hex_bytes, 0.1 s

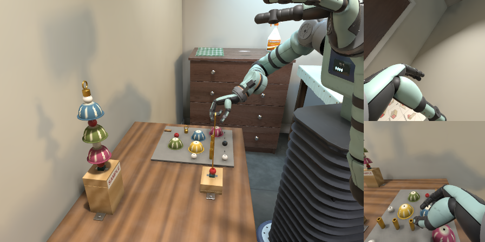R 123 387 781, -31 67 -68, -91 0 41, 10, tips 13 23 105, 13 56 105, 5 36 63. L 99 7 307, -98 -1 20, 19 34 92, 81, tips 13 10 103, 18 -89 104, 3 -90 105. Base. Camera 483, -1 45 89, 100 1 0

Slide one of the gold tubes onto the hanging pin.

7B580D864800800800DEA800800800800800800800800800800800800800800800000800800800800800800800800800800800800
